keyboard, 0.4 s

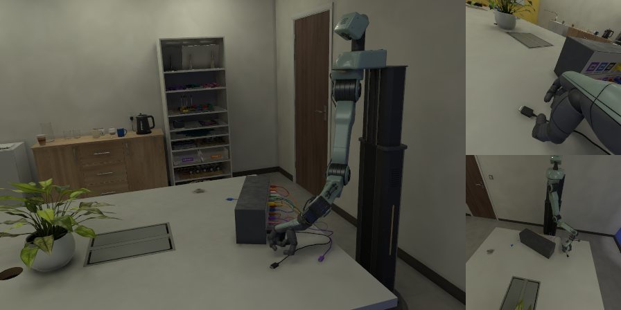R 154 779 1304, -26 93 -25, -70 0 72, 19, tips 22 30 129, 23 83 130, 8 52 90, -13 49 79. Base. Camera 1574, -1 26 97, 100 5 0

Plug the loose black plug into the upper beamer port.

> a3 f3 s2 q1 thumb 0 -1 0
